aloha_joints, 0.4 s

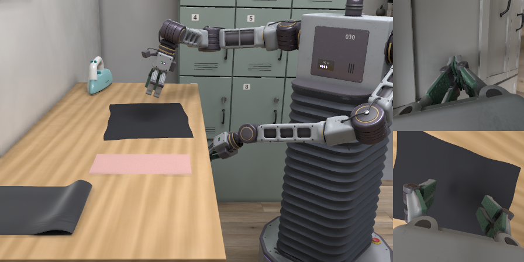R joints 68 69 -59 99 66 -92 -117, 618 -481 992, 27 -21 -94, -63 -78 0, 96. L joints 53 1 -91 73 -140 23 -42, 510 -321 737, 29 -78 -56, -66 26 -71, 0. Torso joints 304. Camera 1660 709 1379, -70 -64 -33, -68 73 2
[0.923, 0.017, -1.584, 1.277, -2.439, 0.409, -0.731, 0.00, 1.194, 1.210, -1.036, 1.719, 1.146, -1.611, -2.035, 0.86, 0.304]

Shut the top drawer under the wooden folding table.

[0.930, 0.009, -1.586, 1.263, -2.432, 0.395, -0.740, 0.00, 1.192, 1.211, -1.036, 1.719, 1.145, -1.608, -2.034, 0.86, 0.304]
